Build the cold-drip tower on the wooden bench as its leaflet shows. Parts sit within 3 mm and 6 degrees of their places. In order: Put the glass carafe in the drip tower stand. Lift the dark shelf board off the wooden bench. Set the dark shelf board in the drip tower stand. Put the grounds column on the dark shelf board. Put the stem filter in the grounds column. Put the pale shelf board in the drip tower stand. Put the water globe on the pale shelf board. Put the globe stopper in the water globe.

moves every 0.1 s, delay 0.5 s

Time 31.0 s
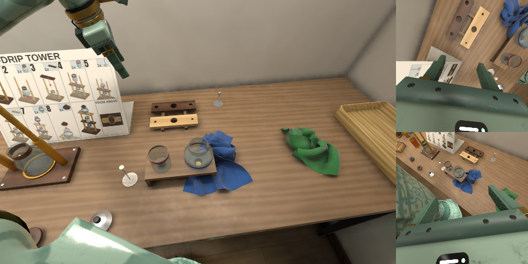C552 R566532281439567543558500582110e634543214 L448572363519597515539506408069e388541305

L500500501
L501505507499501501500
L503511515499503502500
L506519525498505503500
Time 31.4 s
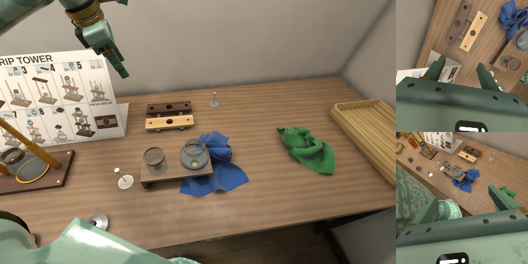C551 R566532281439567543558500582110e634543215 L448572363519597515539506408069e389541306

L507526531498507504500
L507534531497508505500
L506539528497508505500
L504543521498507505500
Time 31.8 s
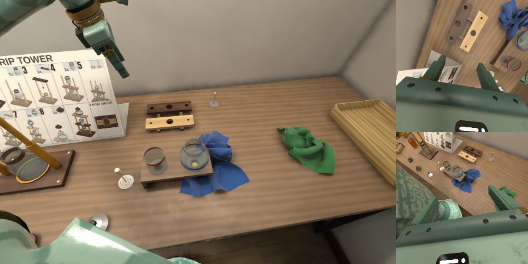C551 R566532281439567543558500582110e634543215 L448573364519597514538506408069e390541307

L502547515498507505500
L501548509498507505500
L501548505498507505500
L500543503498505503500
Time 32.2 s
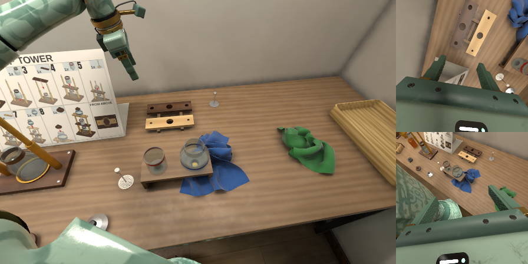C551 R566532281439567543558500582110e634543215 L450584376514599508529504404069e399544314

L500537502499504502500
L500529501
L501522500
L500513500
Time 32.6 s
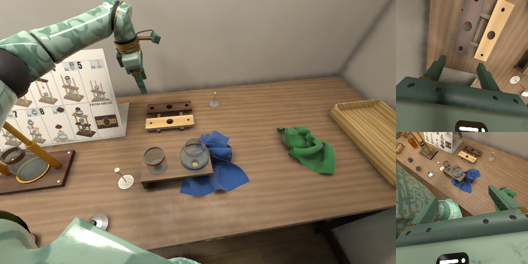C551 R566532281439567543558500582110e634543215 L452603383507600503518501402069e410550319

hold
hold
hold
hold
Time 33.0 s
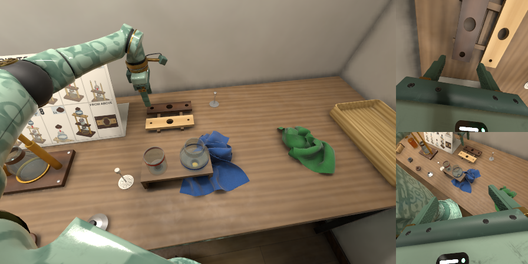C551 R566532281439567543558500582110e634543215 L452620384504600500512500401069e415556321

hold
L500507499
L501515498500501501500
L501519499
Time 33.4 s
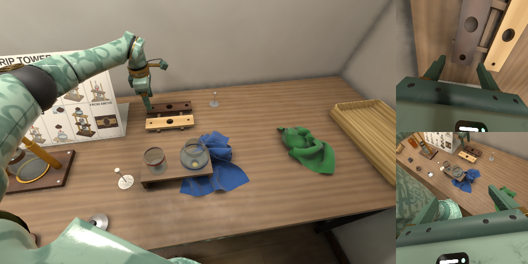C551 R566532281439567543558500582110e634543215 L452623384504600501512500401069e415558320

L501518499
L500515499
L500512500
L500507500
hold
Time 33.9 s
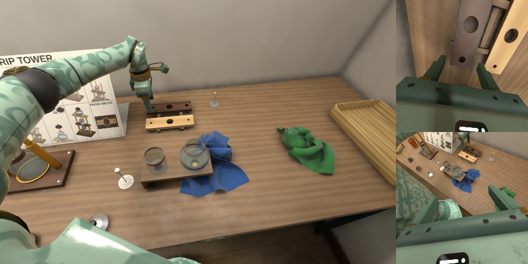C551 R566532281439567543558500582110e634543215 L453627384503600500511500401069e416559320

hold
hold
L500500500500500500460
L500500500500500500460
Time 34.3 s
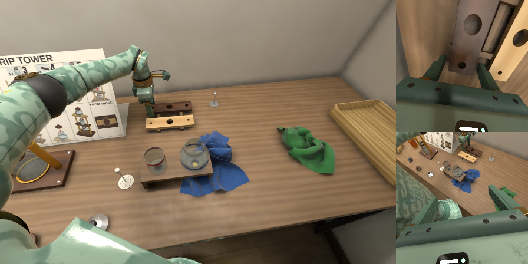C551 R566532281439567543558500582110e634543215 L453634383503600500511500401069e418563320

L500499499500500500460
L499499499500500500490
L499499500500500500490
L500499500500500500490
hold
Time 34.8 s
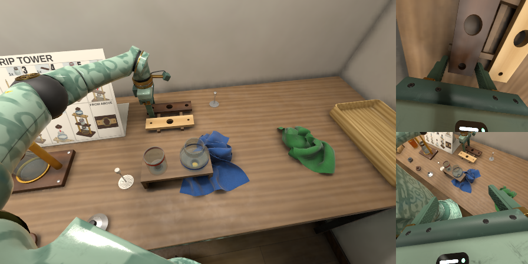C551 R566532281439567543558500582110e634543215 L453634384503600500511500401052e419563320

hold
hold
hold
hold
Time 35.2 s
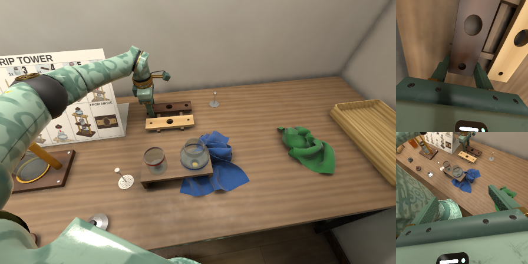C551 R566532281439567543558500582110e634543215 L453634384503600500511500401052e418563320

hold
hold
L500499500
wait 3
L500490499
L500481499
L501475498
L503471496
L506463494500501500500
L508456491500502500500
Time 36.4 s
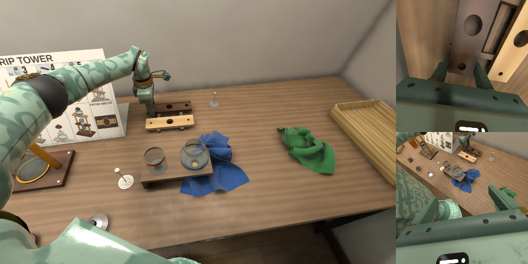C551 R566532281439567543558500582110e634543215 L453634384503600500511500401052e419563320

L509452488499502500500
L510451488499502499500
L510451488499502499500
L510450488499502500500e499480501
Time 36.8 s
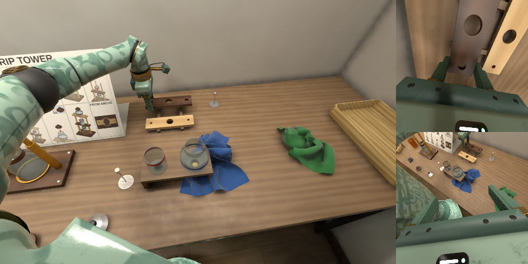C551 R566532281439567543558500582110e634543215 L453624383503600501511500401052e416558320

L510450488499502500500
L511450488500502500500
L511449488500502500500
L510449488499502500500
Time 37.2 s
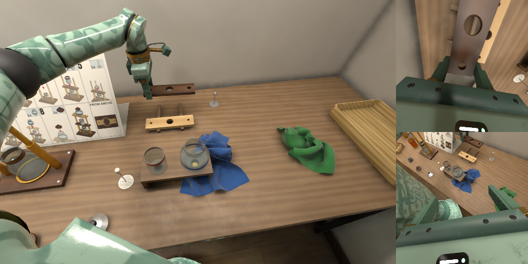C551 R566532281439567543558500582110e634543215 L457605379503600501508501400052e411549320

L510450488499503500500
L511451489
L510453489500502499500
L509458490
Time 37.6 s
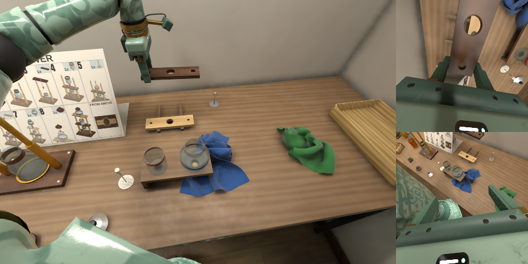C551 R566532281439567543558500582110e634543215 L461584374503600501505500400052e411540321

L506468492500501500500
L504478495500501500500
L502489498
hold
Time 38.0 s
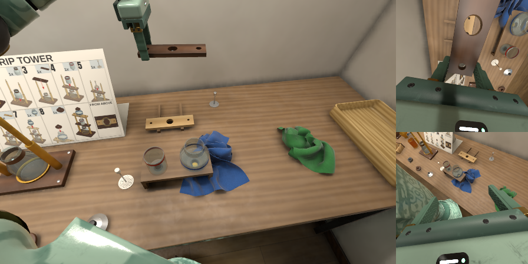C551 R566532281439567543558500582110e634543215 L466563369503600500502500400052e414528320

hold
hold
L500499499 B498501506
B495504516
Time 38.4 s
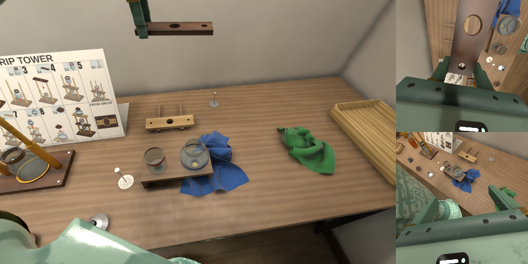C551 R566532281439567543558500582110e634543215 L468549366503600500500500400052e417519319

B491507528
B488510540
B484512550
B481514559
B478516567
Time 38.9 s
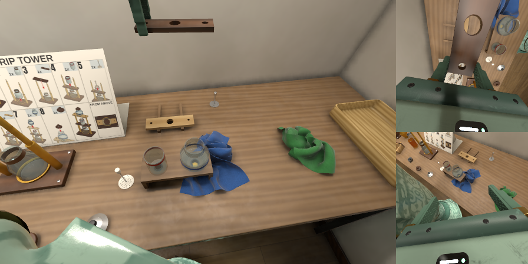C552 R566532281439567543558500582110e633543215 L469548366503600500500500400052e417518319

B476517573
B475518577
B474519579
B474519580
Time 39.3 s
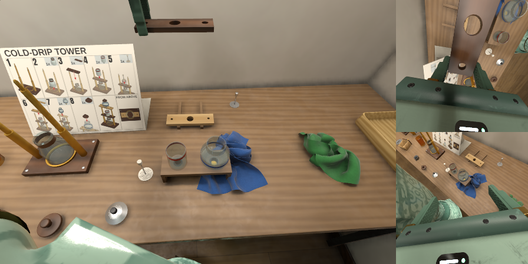C552 R566532281439567543558500582110e634543215 L469548366503600500500500400052e417518319

B475518578
B476517575
B477516569
B479515562
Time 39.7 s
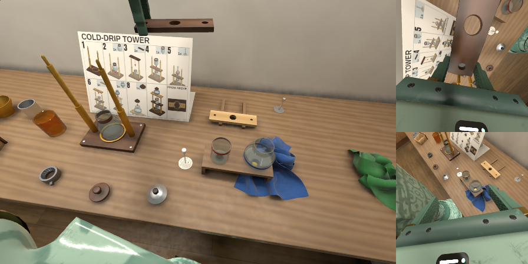C552 R566532281439567543558500582110e634543215 L469548366503600500500500400052e417519319

B483513554
B486511544
B490508532
B494505520
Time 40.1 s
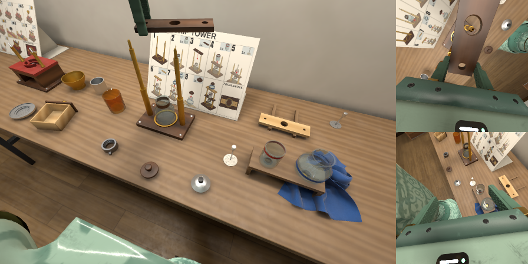C552 R566532281439567543558500582110e634543215 L469548366504600500500500400052e417519319

B497502509
hold
hold
hold
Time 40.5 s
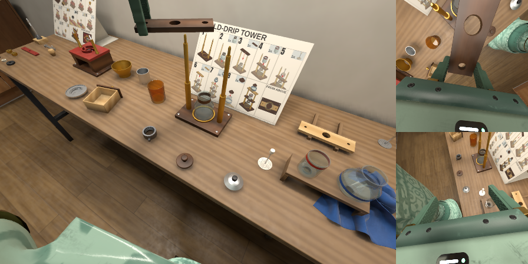C551 R566532281439567543558500582110e634543215 L469548366504600500500500400052e417519319

hold
R493505504500498500460 L506506493500501500500
R485512510500496500460 L513514485500503500500
R476519517500494499460 L520523477500504500500
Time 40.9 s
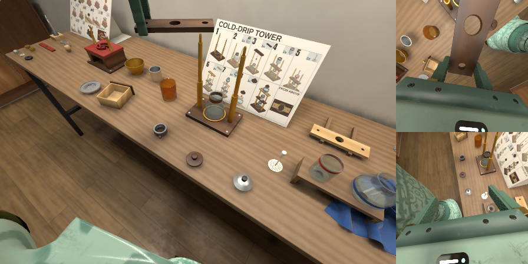C551 R566532281439567543558500582110e634543215 L469548366503600500500500400052e417519319

R470523521500493499489 L525529472500505500500
R467525523500492499500 L528532468500506499500
R467527525500492499500 L529533467499506499500
R469528527500491499500 L529533467499506499500
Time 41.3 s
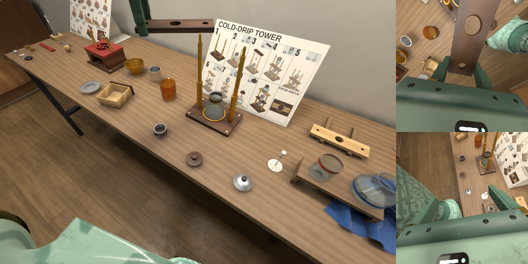C551 R565533281439567542557500582110e634544216 L470549365503600500500500400052e417519320

R473529530500491499500 L530533467499506500500
R482529534500491499500 L529532468500506500500
R491529537500490499500 L526529470500505499500e517524506
R501527540500490499500 L520522477500504499500
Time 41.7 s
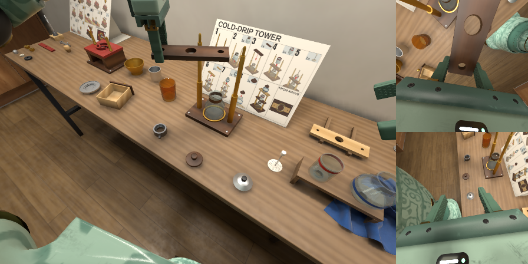C551 R553542290436568535548500588069e631548230 L480561354503600501492501400052e416527321

R508525540500492499500 L514515485500503499500
R508523535500494499500 L507507492
R503523528500495499500
R495520519501497499500
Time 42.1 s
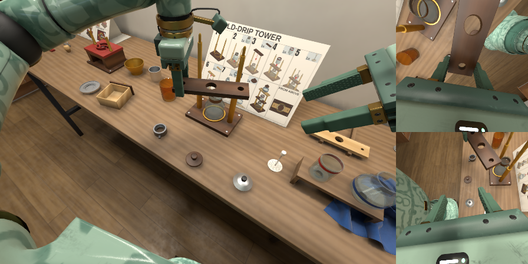C551 R542555303433569526536500593069e624554244 L492575340503600500484500401052e422536324

R491517510
R493510504 L500499499
hold
R500499499500500500500
